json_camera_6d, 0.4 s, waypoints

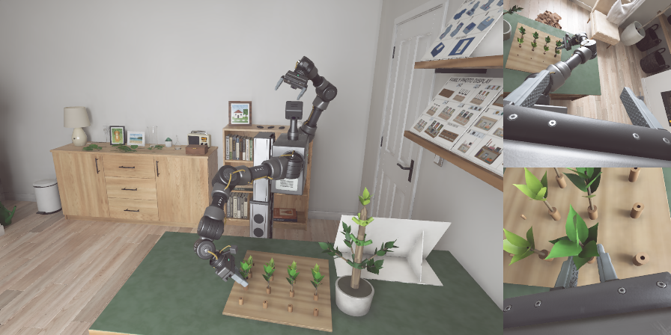R -28 439 1217, 72 66 23, 4 29 -96, 26. L 177 -369 1535, -49 75 -45, -87 -44 21, 110. Base. Camera 1627, 1 -96 -29
{"right": {"position": [-0.028, 0.439, 1.217], "rotation": [0.697, -0.693, -0.183, 0.039, 0.292, -0.956], "gripper": 0.026}, "left": {"position": [0.177, -0.369, 1.535], "rotation": [0.036, -0.493, -0.870, -0.872, -0.441, 0.213], "gripper": 0.110}, "base": [0.000, 0.000, 0.000]}

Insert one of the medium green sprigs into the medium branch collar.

{"right": {"position": [-0.028, 0.439, 1.216], "rotation": [0.698, -0.693, -0.183, 0.039, 0.291, -0.956], "gripper": 0.003}, "left": {"position": [0.177, -0.369, 1.535], "rotation": [0.036, -0.493, -0.869, -0.872, -0.441, 0.213], "gripper": 0.110}, "base": [0.000, 0.000, 0.000]}
